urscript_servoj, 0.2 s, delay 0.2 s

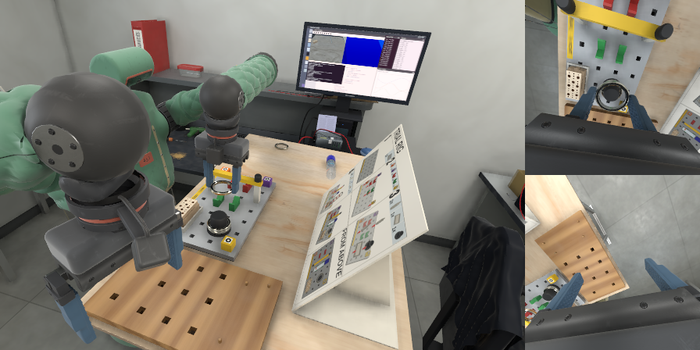R joints -8 116 25 88 116 -105 27, 628 -686 1276, 0 0 -100, -31 -95 0, 110. L joints 121 -4 -89 82 -59 92 -6, 595 -338 1207, 0 0 -100, 100 -5 0, 57. Torso joints 554. Base. Camera 817 -861 1581, -20 83 -52, 96 27 6
servoj([-0.1475, 2.0251, 0.4417, 1.5379, 2.0166, -1.8315, 0.4750]) # right
rq_move(0) # right
servoj([2.1156, -0.0715, -1.5598, 1.4360, -1.0308, 1.6058, -0.0997]) # left
rq_move(124) # left
set_torso([0.554])
set_base([0.000, 0.000, 0.0000])

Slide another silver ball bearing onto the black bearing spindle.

servoj([-0.1462, 2.0253, 0.4420, 1.5416, 2.0170, -1.8311, 0.4784]) # right
servoj([2.0842, -0.1200, -1.5993, 1.4209, -1.0608, 1.5479, -0.0912]) # left
rq_move(149) # left
set_torso([0.555])
set_base([0.000, 0.000, 0.0001])
